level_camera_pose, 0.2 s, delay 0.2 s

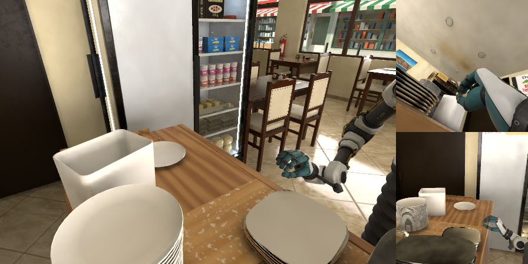R 272 408 577, -87 6 -48, -4 -100 -6, 7, tips 16 38 122, 21 60 125, 4 61 125, -13 63 122, -28 65 109. Camera 483, 0 42 91, 100 1 0
R568602394413506452496400494007t500500500i500500500m500500500r500500500l500500500

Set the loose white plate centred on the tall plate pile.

R549602403408515465485401495016t499493502i500502501m500501500
